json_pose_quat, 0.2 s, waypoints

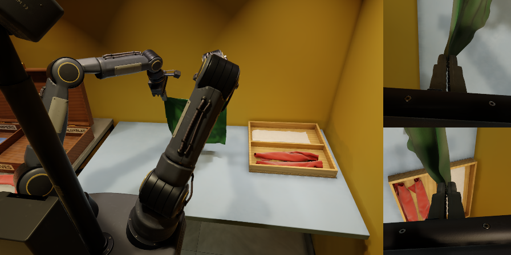R 602 -326 1124, 41 -14 -90, 91 6 40, 2. L 603 -55 1123, 41 0 -91, -91 0 -41, 2. Base. Camera -372 -387 1634, 81 18 -56, 17 -98 -7
{"right": {"position": [0.602, -0.326, 1.124], "rotation": [0.202, 0.679, 0.699, 0.093], "gripper": 0.002}, "left": {"position": [0.603, -0.055, 1.123], "rotation": [0.146, -0.691, 0.692, -0.147], "gripper": 0.002}, "base": [0.000, 0.000, 0.000]}

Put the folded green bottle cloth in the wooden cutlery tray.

{"right": {"position": [0.602, -0.328, 1.124], "rotation": [0.201, 0.679, 0.699, 0.094], "gripper": 0.000}, "left": {"position": [0.602, -0.057, 1.123], "rotation": [0.147, -0.691, 0.692, -0.146], "gripper": 0.000}, "base": [0.012, -0.043, 0.002]}
